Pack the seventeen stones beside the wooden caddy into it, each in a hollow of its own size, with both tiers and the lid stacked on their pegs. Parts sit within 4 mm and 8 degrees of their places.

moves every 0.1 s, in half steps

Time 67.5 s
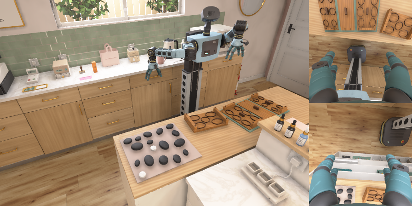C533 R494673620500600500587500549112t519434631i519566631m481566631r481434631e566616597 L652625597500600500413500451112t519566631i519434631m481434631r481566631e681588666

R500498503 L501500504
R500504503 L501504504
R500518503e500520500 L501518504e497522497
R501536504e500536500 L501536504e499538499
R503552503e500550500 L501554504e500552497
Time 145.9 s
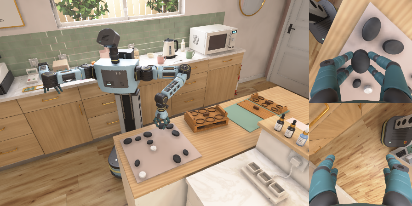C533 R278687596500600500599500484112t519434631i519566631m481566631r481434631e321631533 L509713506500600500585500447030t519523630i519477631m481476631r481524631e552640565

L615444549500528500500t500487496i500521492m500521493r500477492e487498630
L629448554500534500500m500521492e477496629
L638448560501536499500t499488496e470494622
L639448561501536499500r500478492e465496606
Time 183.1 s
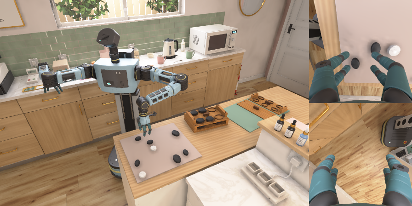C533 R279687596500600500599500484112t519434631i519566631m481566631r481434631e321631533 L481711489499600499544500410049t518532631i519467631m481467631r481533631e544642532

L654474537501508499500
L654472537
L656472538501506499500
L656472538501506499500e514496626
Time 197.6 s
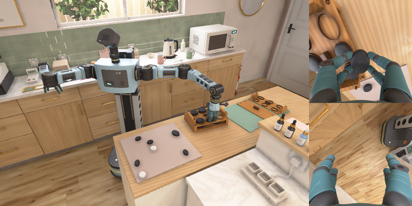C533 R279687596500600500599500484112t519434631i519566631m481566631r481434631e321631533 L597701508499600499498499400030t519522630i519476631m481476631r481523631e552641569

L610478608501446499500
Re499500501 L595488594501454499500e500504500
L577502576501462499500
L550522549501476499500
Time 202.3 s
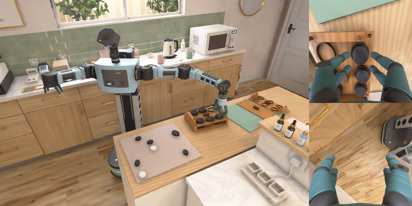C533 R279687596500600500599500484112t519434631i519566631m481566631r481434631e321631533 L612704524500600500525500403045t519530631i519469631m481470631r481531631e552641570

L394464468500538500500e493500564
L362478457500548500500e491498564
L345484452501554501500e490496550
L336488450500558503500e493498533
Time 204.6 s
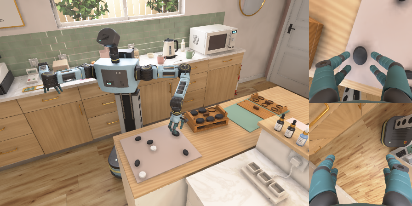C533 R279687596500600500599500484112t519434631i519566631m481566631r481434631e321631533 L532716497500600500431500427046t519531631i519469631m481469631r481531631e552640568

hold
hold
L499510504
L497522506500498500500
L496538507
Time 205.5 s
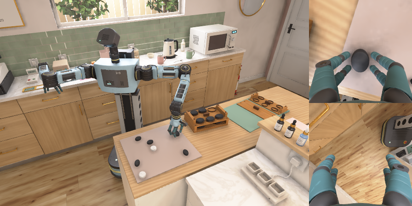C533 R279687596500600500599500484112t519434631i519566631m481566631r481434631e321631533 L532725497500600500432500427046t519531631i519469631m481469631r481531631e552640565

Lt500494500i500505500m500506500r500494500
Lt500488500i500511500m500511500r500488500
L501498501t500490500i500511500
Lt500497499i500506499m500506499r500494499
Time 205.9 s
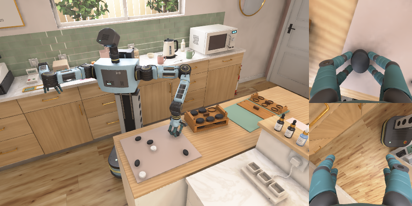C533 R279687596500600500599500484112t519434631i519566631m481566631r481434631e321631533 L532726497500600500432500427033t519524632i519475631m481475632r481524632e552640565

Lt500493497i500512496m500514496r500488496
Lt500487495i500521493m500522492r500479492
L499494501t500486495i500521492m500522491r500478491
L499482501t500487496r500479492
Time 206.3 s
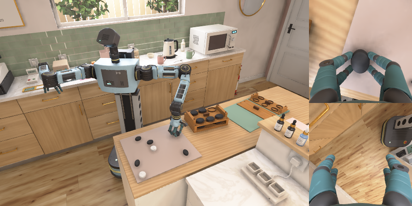C533 R279687596500600500599500484112t519434631i519566631m481566631r481434631e321631533 L532725497500600500432500427030t519522630i519476631m481476631r481523631e552640565

L500464503500498500500t500488496m500522492
L510436510500494500500i500520493e497502534
L526412520500490500500e499502552
L554400536500480500500e495502574
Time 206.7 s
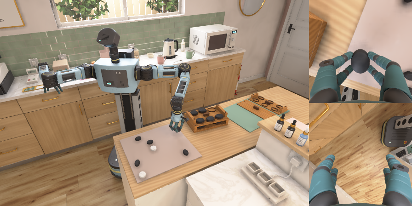C533 R279687596500600500599500484112t519434631i519566631m481566631r481434631e321631533 L534714499500600500435500424030t519523630i519476631m481476631r481523631e552640570

L581400555500470500500e489500588
L602408570500462500500e482500595
L614422578500456500500e479496586
L625448584503452500500e477496578
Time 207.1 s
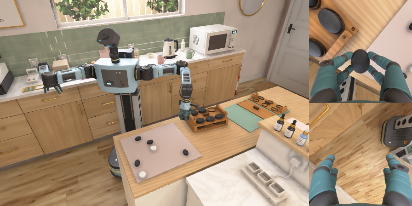C533 R279687596500600500599500484112t519434631i519566631m481566631r481434631e321631533 L551699510500600499454499411030t519523630i519476631m481476631r481523631e549640586

L634472589503448500500e475500568
L638488594503446500500e476502558
L639496595501446499500e479500547
L639500595501446499500e486496531
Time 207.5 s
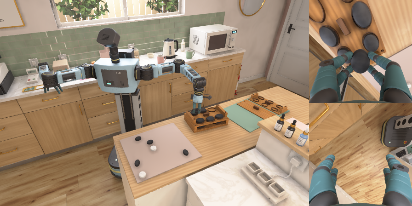C533 R279687596500600500599500484112t519434631i519566631m481566631r481434631e321631533 L574697526499600499483499401030t519523630i519476631m481476631r481523631e545640596

L641500594501446499500e490496518
L641500594501446499500e499500501
L635500591501448499500e506504489
L617508581501454496500
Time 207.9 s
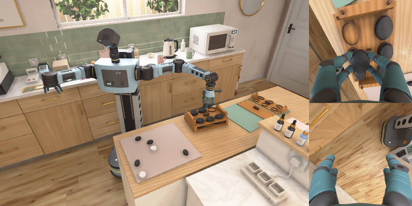C533 R279687596500600500599500484112t519434631i519566631m481566631r481434631e321631533 L597697542498600499514500401030t519523630i519476631m481476631r481523631e544640597

L595518566501464496500
L561534543501476496500
L534542522
L514538511
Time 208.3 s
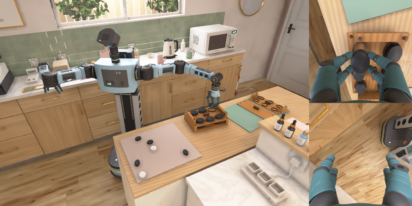C533 R279687596500600500599500484112t519434631i519566631m481566631r481434631e321631533 L607703549499600500527500404030t519523630i519476631m481476631r481523631e546642594

L504524504501498499500
hold
hold
hold
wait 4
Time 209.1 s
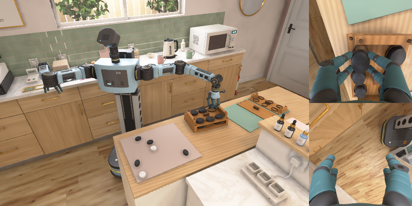C533 R279687596500600500599500484112t519434631i519566631m481566631r481434631e321631533 L608705549500600500528500404030t519523630i519476631m481476631r481523631e546642593

L499508501499502499500
L500516500499504499500
L500524500
L500524500500504500500
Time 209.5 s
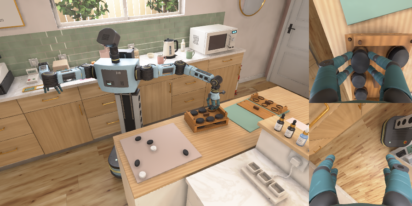C533 R279687596500600500599500484112t519434631i519566631m481566631r481434631e321631533 L608709549500600500526500403030t519523630i519476631m481476631r481523631e546643593

L499518501
L499512501
hold
L499502501t499491498i501516495m501517495r501484495
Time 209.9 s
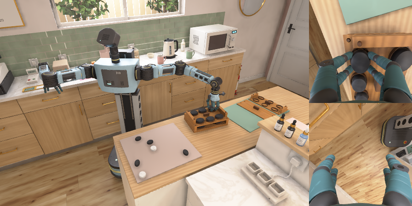C533 R279687596500600500599500484112t519434631i519566631m481566631r481434631e321631533 L608711549500600500525500403030t519523630i519476631m481476631r481523631e546644593

Lt500497500i500505499m500506499r500495499
Lt500501500i500499500m500499500r500501500
Lt500503500i500497500m500497500r500503500
Lt500504500i500496500m500496500r500504500
hold
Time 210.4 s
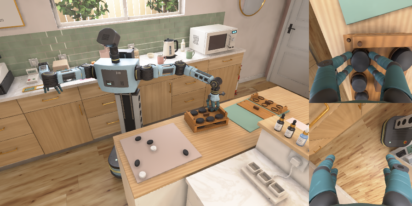C533 R279687596500600500599500484112t519434631i519566631m481566631r481434631e321631533 L608711549500600500525500403037t519526631i519473631m481473631r481526631e546644593

Lr500503500
Lt500502500m500498500
Li500499500
Lt500502500i500499500r500501500
hold
Lr500501500
hold
Li500499500
hold
L500492500
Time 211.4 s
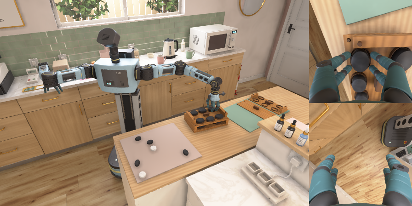C533 R279687596500600500599500484112t519434631i519566631m481566631r481434631e321631533 L608711549500600500525500403043t519530631i519470631m481470631r481530631e546644593

L500480500
L499460499500504500500t500495500i500505500m500505500r500495500e500494503
L497440497500510500500e499486504
L499436490500520500500m500505500r500495500e501484499
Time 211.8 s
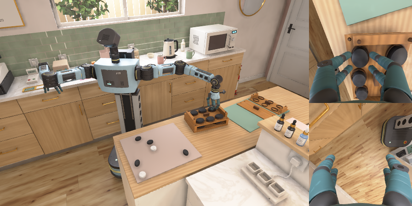C533 R279687596500600500599500484112t519434631i519566631m481566631r481434631e321631533 L608705549500600500523500403037t519526631i519473631m481473631r481527631e546643593

L500446483500536500500t499500500i500501500m500502500r500499500e501488493
L500464477500550500500t500496499i500507498m500508498r500493498
L501478473500560500500t500498500i500502500m500502500r500498500
L501488470500566500500t500495499i500507498m500508498r500492498
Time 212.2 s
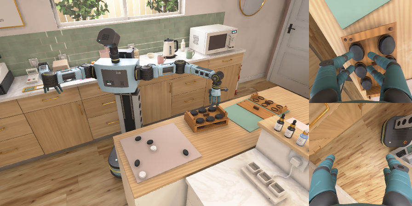C533 R279687596500600500599500484112t519434631i519566631m481566631r481434631e321631533 L608698545500600500498500400029t519523630i519478630m481479630r481522630e547641592

L501492467500568500500t500501501i500499501m500499501r500501501
L501494467500570500500t500501501m500497501
L501494467500570500500m500496501
L501494467500570500500e507502476
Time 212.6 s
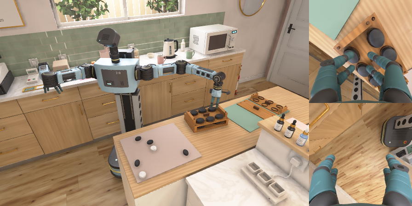C533 R279687596500600500599500484112t519434631i519566631m481566631r481434631e321631533 L608697540500600500458500409030t519523631i519477631m481478631r481522631e548639587

L501494470500568500500e507504476
L501494470499566499500e504508476
L501496473499562499500e506502480
L501496476499554499500
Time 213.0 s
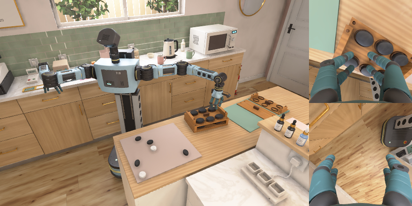C533 R279687596500600500599500484112t519434631i519566631m481566631r481434631e321631533 L609696534500600500426500433030t519523631i519477631m481477631r481523631e550640583

L501498482500542500500
L498498487500528500500
L499498493500516500500
hold
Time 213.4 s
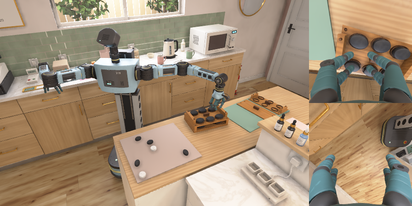C533 R279687596500600500599500484112t519434631i519566631m481566631r481434631e321631533 L609696532500600500414500449030t519523631i519477631m481477631r481523631e550640581

hold
hold
hold
B498503500
B494509500
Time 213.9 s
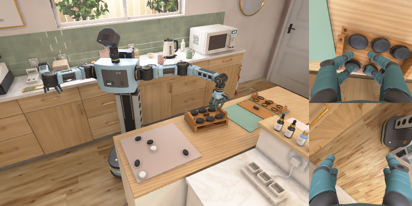C533 R279687596500600500599500484112t519434631i519566631m481566631r481434631e322631533 L609696532500600500413500450030t519523631i519477631m481477631r481523631e551640581

B490517500
B486524500
B482530501
B478535501
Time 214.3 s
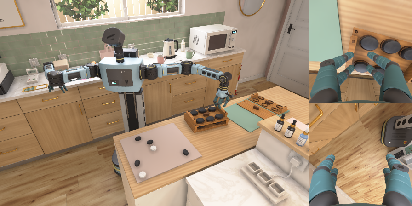C533 R289687600500600500599500484112t519434631i519566631m481566631r481434631e332631537 L619695536500600500414500450030t519523631i519477631m481477631r481523631e561640585

B474541500
B471546500
B469550501
B467554501
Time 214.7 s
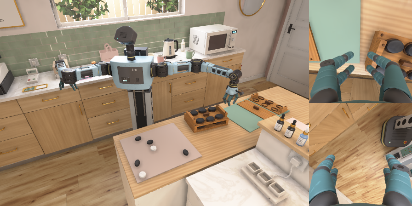C533 R310687609500600500599500484112t519434631i519566631m481566631r481434631e353631546 L640695545500600500414500450030t519523631i519477631m481477631r481523631e582640594

B465557500
B463560500
B462561501
B462561501
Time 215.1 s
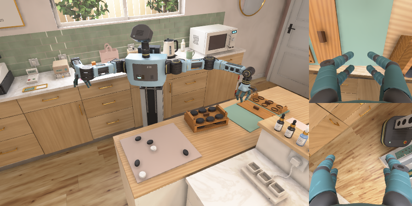C533 R338687620500600500599500485112t519434631i519566631m481566631r481434631e380631557 L668696557500600500414500449030t519523631i519477631m481477631r481523631e609640606

B462561501
B463561501
B464559500
B465556500
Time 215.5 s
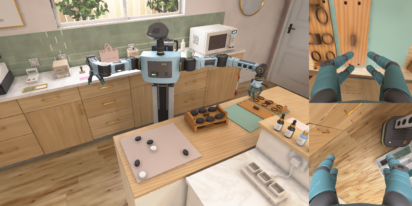C533 R366686632500600500599500485112t519434631i519566631m481566631r481434631e409631569 L696696569500600500414500449030t519523631i519477631m481477631r481523631e637640618

B467553501
B470549501
B473545500
B475540500
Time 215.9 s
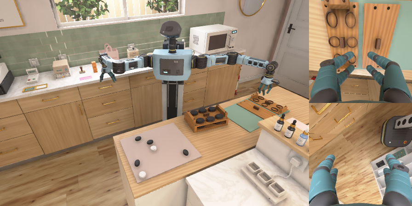C533 R389686641500600500599500485112t519434631i519566631m481566631r481434631e432631578 L720696579500600500414500449030t519523631i519477631m481477631r481523631e660640628

B479534501
B483528501
B487521500
B490515500
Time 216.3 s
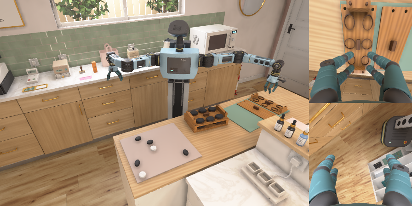C533 R403686647500600500599500485112t519434631i519566631m481566631r481434631e445631584 L734696585500600500414500449030t519523631i519477631m481477631r481523631e674640634

B495508500
hold
hold
hold
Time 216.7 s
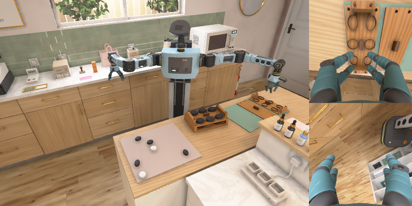C533 R405687648500600500599500485112t519434631i519566631m481566631r481434631e448631585 L735696586500600500414500449030t519523631i519477631m481477631r481523631e676640635

hold
hold
hold
hold
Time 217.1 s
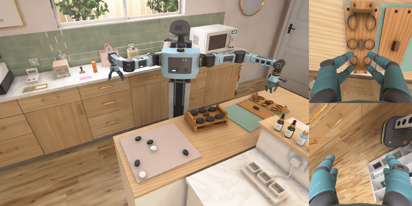C533 R405687648500600500599500485112t519434631i519566631m481566631r481434631e448631585 L735696586500600500414500449030t519523631i519477631m481477631r481523631e676640635

hold
hold
hold
hold
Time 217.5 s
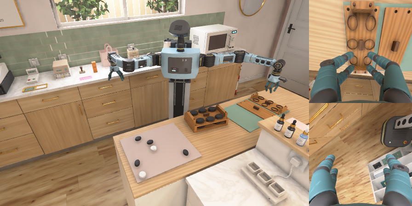C533 R405687648500600500599500485112t519434631i519566631m481566631r481434631e448631585 L735696586500600500414500449030t519523631i519477631m481477631r481523631e676640635

L500518500
L501540496
L501574490500502500500
L503600486
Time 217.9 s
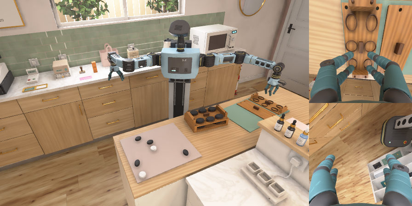C533 R405687648500600500599500485112t519434631i519566631m481566631r481434631e448631585 L735704585500600500414500449030t519523631i519477631m481477631r481523631e676641633

L501608487500504500500
L501598490e501528473
L501572496e500522480
L500548500
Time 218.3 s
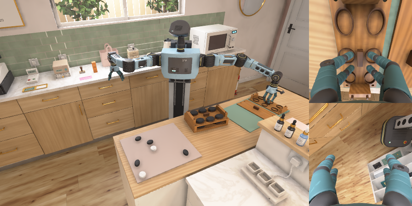C533 R405687647500600500599500485112t519434631i519566631m481566631r481434631e448631585 L736720583499600500413500451030t519523631i519477631m481477631r481523631e677645628

hold
L499510501
hold
Lt500495500i500505500m500505500r500495500
